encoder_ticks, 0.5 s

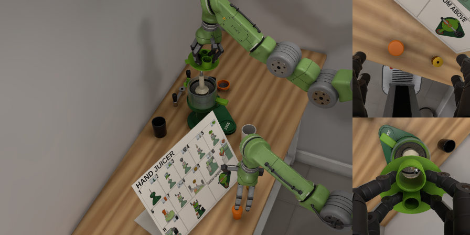R joints 20 52 50 24 107 165 62, 642 -393 357, 14 -1 -99, 91 40 13, 34, tips 18 -25 146, 18 25 146, -18 19 146, -18 -19 146. L joints -23 -28 86 60 128 140 -115, 456 28 145, 13 -9 -99, 8 -99 10, 126, tips 18 74 147, 18 -74 147, -18 -74 147, -18 74 147. Torso joints 764. Base. Camera 393 993 1572, 18 -65 -74, -98 -19 -8
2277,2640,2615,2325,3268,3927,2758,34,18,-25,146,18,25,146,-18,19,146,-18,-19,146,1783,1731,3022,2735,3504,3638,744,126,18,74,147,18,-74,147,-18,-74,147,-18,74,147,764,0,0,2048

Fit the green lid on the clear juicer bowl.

2238,2767,2448,2325,3245,3932,3010,19,18,-14,143,18,9,141,-18,4,141,-18,-3,140,1782,1729,3023,2736,3504,3638,743,126,18,74,147,18,-74,147,-18,-74,147,-18,74,147,764,0,0,2048
